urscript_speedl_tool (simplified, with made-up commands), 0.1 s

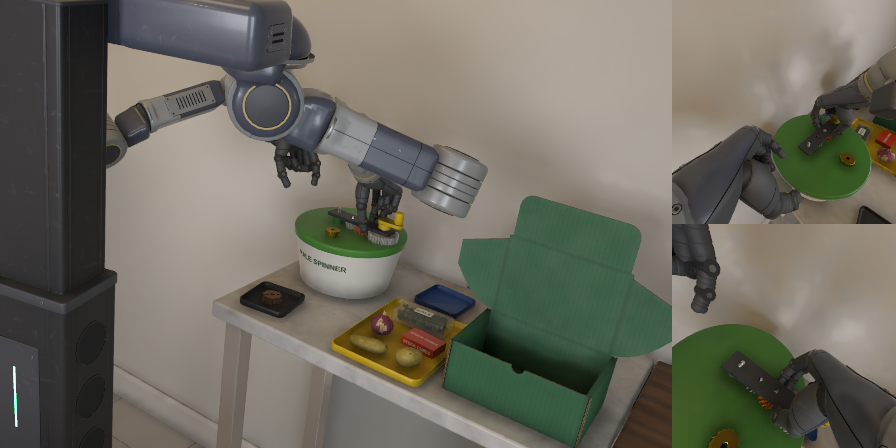R 139 554 1419, 3 100 -1, 57 -1 82, 27, tips 15 26 124, 23 68 125, 6 67 125, -10 43 56, -22 41 51. L -13 504 1496, 27 85 -45, -86 1 -51, 32, tips 15 -14 124, 15 -79 125, 6 -44 74, -10 -40 66, -21 -39 59. Base. Camera 1518, 5 37 93, 99 -12 0

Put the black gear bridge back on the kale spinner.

right: speedl(in_tool([0.001, -0.002, -0.013, 0.00, 0.00, 0.00]), a=5)
right: rq_move(219)
right: set_thumb([0.000, -0.090, 0.020])
right: set_index([0.000, 0.020, 0.010])
right: set_middle([0.000, 0.040, 0.020])
right: set_ring([0.000, 0.000, 0.000])
right: set_little([0.000, 0.000, 0.000])
left: speedl(in_tool([-0.011, -0.003, 0.018, 0.18, -0.03, 0.31]), a=5)
left: rq_move(151)
left: set_thumb([0.000, 0.000, 0.000])
left: set_index([0.000, 0.000, 0.000])
left: set_middle([0.000, 0.000, 0.000])
left: set_ring([0.000, 0.000, 0.000])
left: set_little([0.000, 0.000, 0.000])
set_base([0.000, 0.000, 0.00])
